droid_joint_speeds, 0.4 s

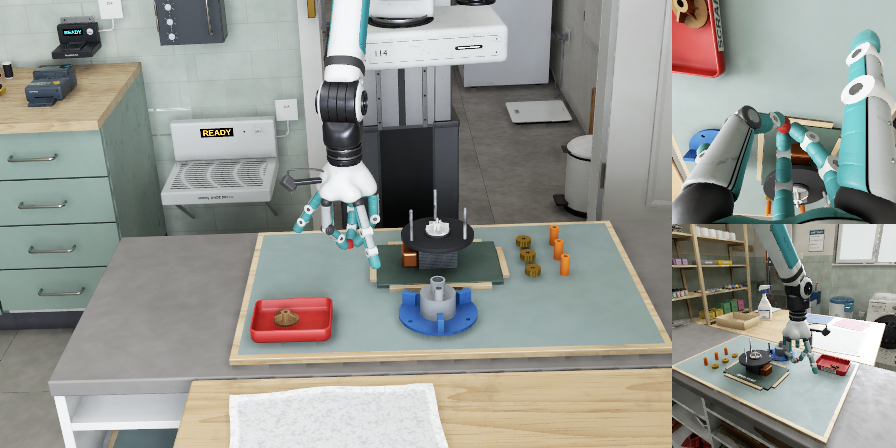R joints 15 49 94 0 37 -145, 611 -151 96, 1 0 -100, -64 77 0, 9, tips 0 -12 145, 99 -32 141, 8 10 147, -8 10 146, -98 -32 141. Torso joints 834. Base. Camera 2062 -191 849, -90 1 -44, 4 100 -6

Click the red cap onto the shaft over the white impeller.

[-0.28, -0.46, 0.32, -0.01, 0.15, 1.73, 1.00, 0.000, 0.000, 0.000, 0.004, -0.001, -0.004, 0.000, 0.000, 0.000, 0.000, 0.000, 0.000, 0.000, 0.000, 0.000, 0.000, 0.000, 0.000, 0.000]
